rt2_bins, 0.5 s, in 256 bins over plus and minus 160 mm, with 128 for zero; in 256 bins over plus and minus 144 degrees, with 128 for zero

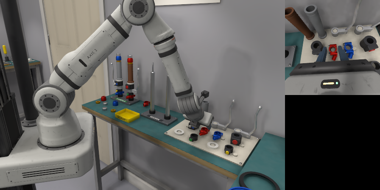R 655 43 44, 57 44 -70, 61 -80 -1, 38. Camera 223 -719 499, 18 92 -35, 98 -20 0

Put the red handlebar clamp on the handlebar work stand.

0 135 133 111 128 128 128 166
